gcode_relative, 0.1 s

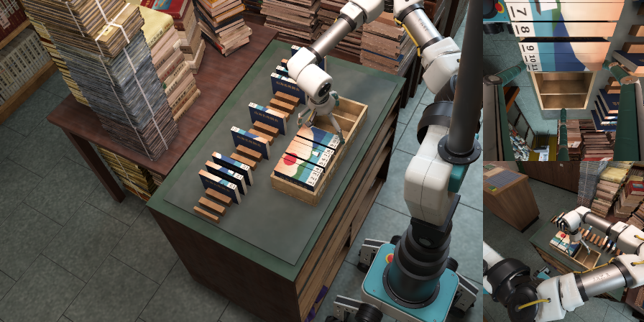R 429 -206 125, 2 -29 -96, 86 -48 16, 155, tips 0 -86 200, 77 45 200, -65 38 203. Base. Camera -18 717 1397, 40 -42 -81, -84 -52 -15

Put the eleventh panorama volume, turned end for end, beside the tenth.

G91 G1 X0.0 Y0.0 Z0.0 A0.0 B0.0 C0.0 S140.6
M100 (thumb) 0.0 -3.0 -1.0
M100 (index) 3.0 5.0 -1.0
